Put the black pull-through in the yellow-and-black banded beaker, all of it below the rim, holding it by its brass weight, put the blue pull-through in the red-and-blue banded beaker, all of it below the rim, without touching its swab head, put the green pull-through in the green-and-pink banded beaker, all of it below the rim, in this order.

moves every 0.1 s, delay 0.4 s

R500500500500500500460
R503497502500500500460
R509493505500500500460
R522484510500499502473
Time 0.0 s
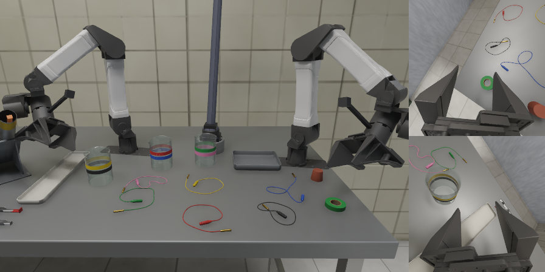C520 R400574429539561431462442428075 L577574398439557445474552582075

R539473516499497505500
R560464519498492511500
R579460518498486518500
R589464512498481524500
R589473506498478528500
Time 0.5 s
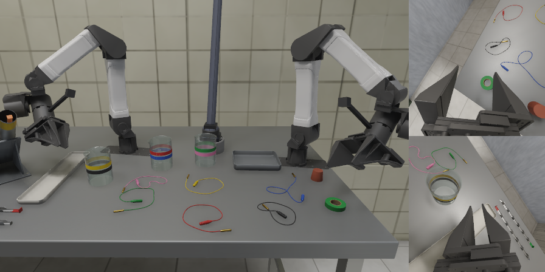C520 R402572430538561430464441428022 L577574398439557445474552582075

R580483501498479530500
R567492495497482531500
R555498487495485532500
R547500480491486534500
R545499473486487535500
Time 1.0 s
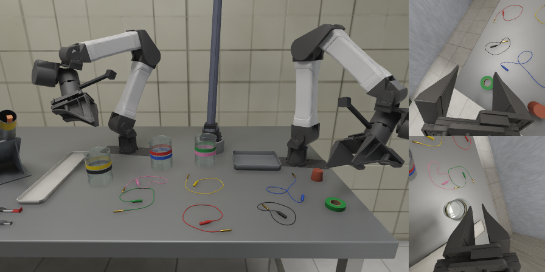C520 R431558434538565434501428430022 L577574398439557445474552582075

R547497467480485536500
R554495459474482538500
R564496451470478538500
R575499445468475538500
R585501441467471536500
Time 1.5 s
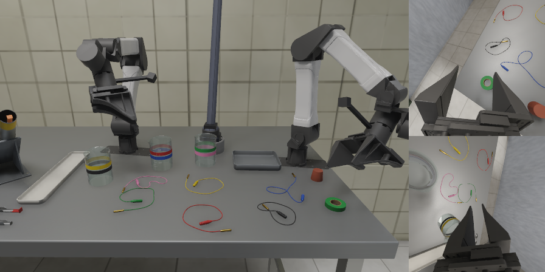C520 R454559434536573442545432442022 L577574398439557445474552582075

R591504439467469534500
R595506439469467531500
R596511441473466528500
R596515444478465527500
R596522447482465528500
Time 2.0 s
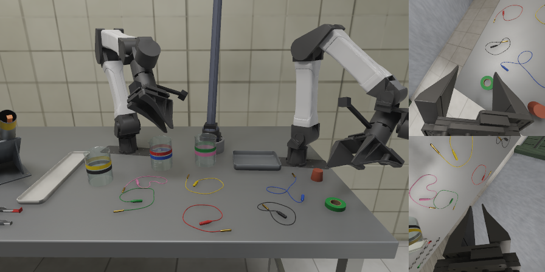C520 R480564424530571436582447480022 L577574398439557445474552582075

R597530451486465529500
R594542456489466529500
R588556462492469529500
R570565472495475526500
R547568483497482522500
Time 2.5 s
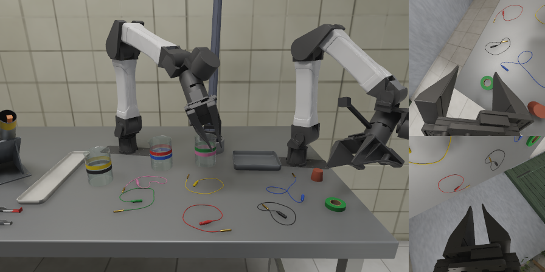C520 R512571407534567434594473521022 L577574398439557445474552582075

R525561492
R508546498
R502526498
hold
R503503496
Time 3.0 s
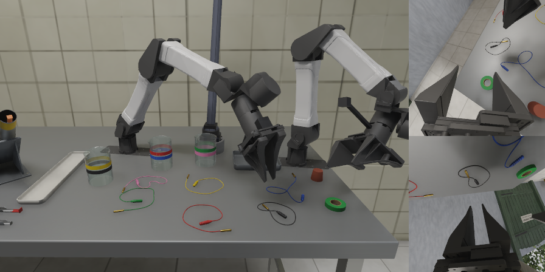C520 R538588397536570439588496547022 L577574398439557445474552582075

R504503497498499501500
R504503497
hold
R502504497
R499507497
R497513497
R495520497499500501500
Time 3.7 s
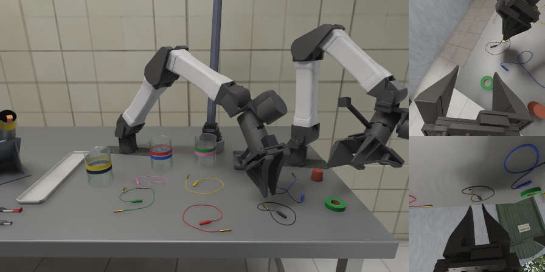C520 R538594397534573440587501550022 L577574398439557445474552582075

R493529498
R493534499501500502500
R495532498
R497527497
R498524496
hold
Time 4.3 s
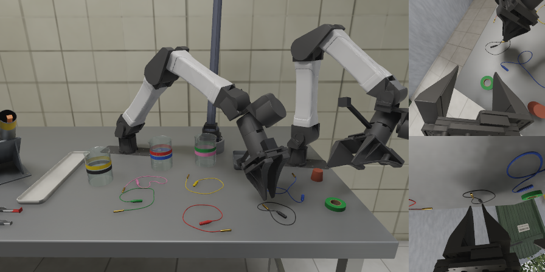C520 R536598397534573440587501550022 L577574398439557445474552582075

hold
hold
R495517498
R495521498
R494525498
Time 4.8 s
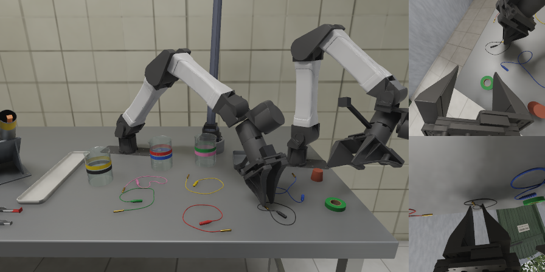C520 R537601396534572440587501550022 L577574398439557445474552582075

R493526498
hold
hold
hold
hold
hold
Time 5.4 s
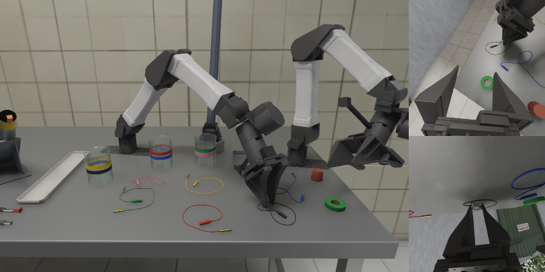C520 R537602396535571439587500550022 L577574398439557445474552582075

hold
hold
hold
hold
hold
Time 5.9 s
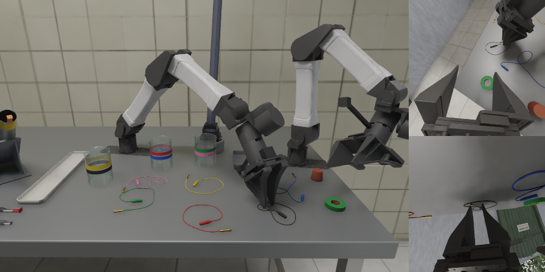C520 R537602396535571439587500550022 L577574398439557445474552582075

hold
hold
hold
hold
hold
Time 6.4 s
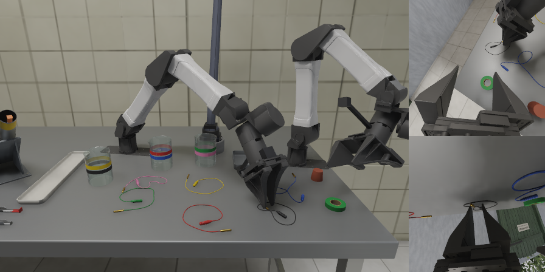C520 R537602396535571439587500550022 L577574398439557445474552582075

hold
hold
hold
hold
hold
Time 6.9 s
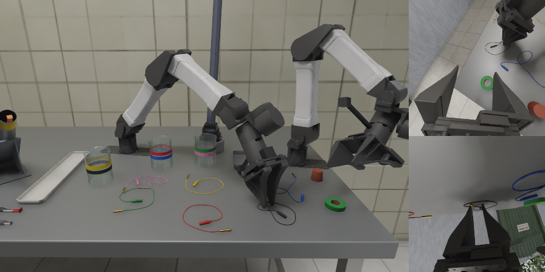C520 R537602396535571439587500550022 L577574398439557445474552582075

hold
hold
hold
hold
hold
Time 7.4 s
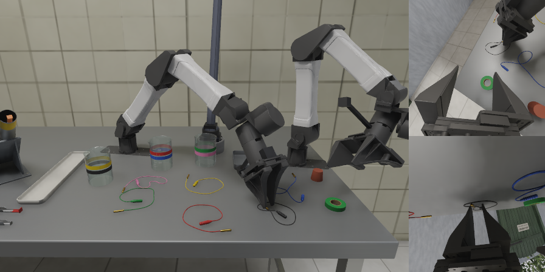C520 R537602396535571439587500550022 L577574398439557445474552582075

hold
hold
hold
R494523499502500502478
R493523498
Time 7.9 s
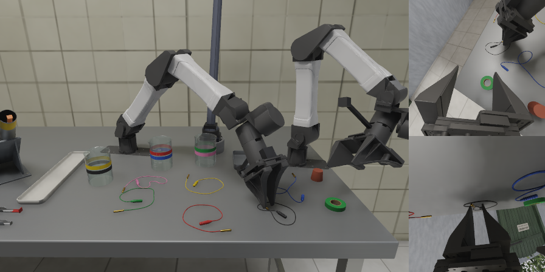C520 R537602396535571439587500550022 L577574398439557445474552582075

R494515499501499502500
R494503500501498502500
R495483500499497501500
R496459498497495499500
R500431495493493496500
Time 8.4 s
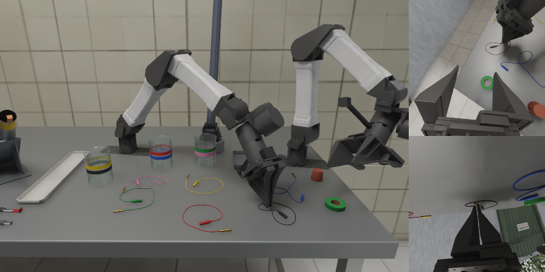C520 R537602395535571438587500550004 L577574398439557445474552582075

R504401492490491493500
R510373487485490488500
R515355484482489485500
R514351484481489484500
R508358489482489485500
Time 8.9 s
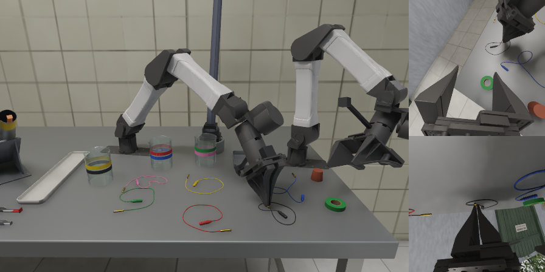C520 R536597396536571439585502553004 L577574398439557445474552582075

R500373494483489488500
R493388499485490490500
R491405502488491492500
R492419504490492493500
R493430505491493494500
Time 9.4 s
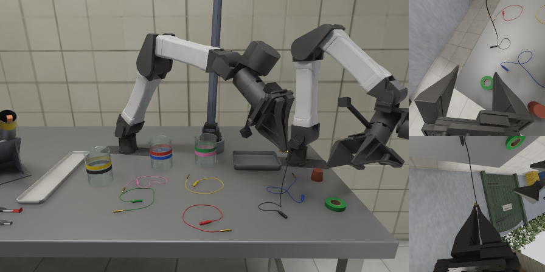C520 R542553390554549431579498561004 L577574398439557445474552582075

R493437506492494494500
R488438507491495494500
R482433507490496492500
R473422509488497490500
R462409512486498488500
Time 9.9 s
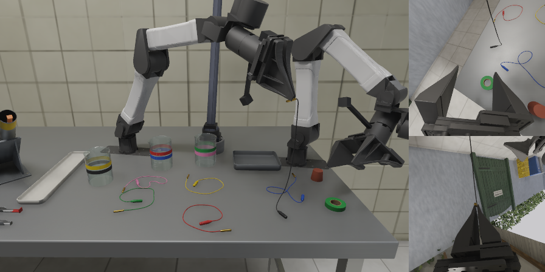C520 R542528390563535430575499567004 L577574398439557445474552582075

R451402516486499487500
R441402520487500489500
R430416524491502493500
R420437527497503499500
R410462532504505504500
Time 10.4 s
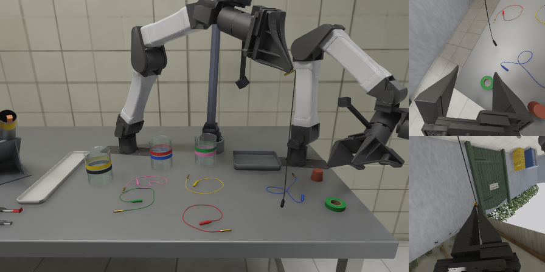C520 R537512391566524429573499568004 L577574398439557445474552582075

R402483536510507509500
R393496542514510512500
R386503548516513513500
R380506553517517512500
R375508557518520511500
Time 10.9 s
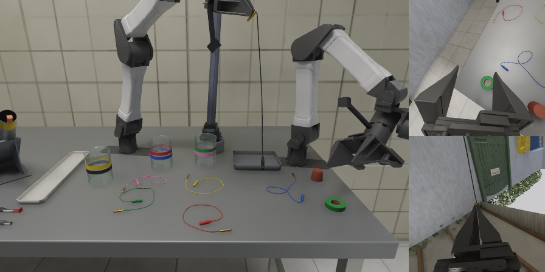C520 R513489396564515425576500565004 L577574398439557445474552582075

R375509559516523509500
R378509560515526506500
R387510561512528504500
R397512559510529502500
R411512555508529501500
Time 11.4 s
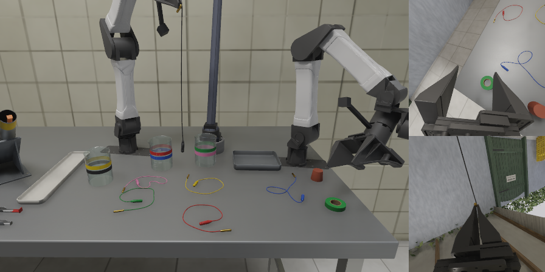C520 R476488408546531417587501549004 L577574398439557445474552582075

R423515548508529500500
R435516539507527500500
R445515532506526500500
R454514526505523499500
R462511523503520499500
